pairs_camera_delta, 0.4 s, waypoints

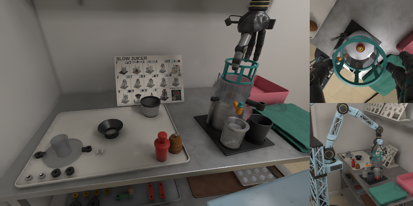R 361 -177 639, 0 86 52, 67 -38 64, 119, tips 0 -76 176, 30 94 176, 0 67 178, -30 95 176. Camera 500, 1 -86 -51

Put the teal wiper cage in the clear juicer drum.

position x=-1 y=+35 z=+21 rotation rx=+0.3 ry=+0.1 rz=-0.3 grip=-15 thumb thumb_x=+0 thumb_y=+8 thumb_z=+1 index index_x=+0 index_y=+0 index_z=+0 middle middle_x=+0 middle_y=-13 middle_z=+1 ring ring_x=+0 ring_y=+0 ring_z=+0
